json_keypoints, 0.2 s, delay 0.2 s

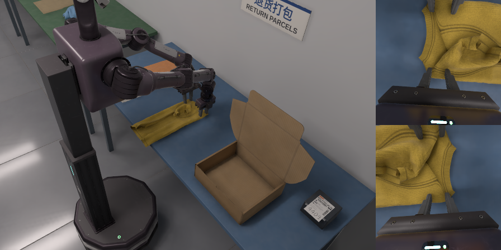R 600 -83 821, 0 10 -99, 100 0 0, 33. L 596 59 822, 0 -10 -99, -100 0 0, 33. Base. Camera -325 -1075 2042, 45 55 -70, 79 -61 4
{"right": {"points": [599.3, -95.8, 940.6, 573.2, -83.4, 821.1, 626.0, -83.4, 821.3]}, "left": {"points": [596.3, 70.8, 941.0, 570.1, 58.5, 821.6, 622.9, 58.5, 821.7]}, "base": [0.0, 0.0, 0.000]}

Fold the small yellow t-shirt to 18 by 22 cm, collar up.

{"right": {"points": [599.3, -95.8, 940.2, 573.2, -83.4, 820.7, 626.0, -83.4, 820.9]}, "left": {"points": [594.4, 71.2, 942.4, 568.2, 58.9, 823.0, 621.0, 59.0, 823.1]}, "base": [-0.1, -0.1, 0.000]}
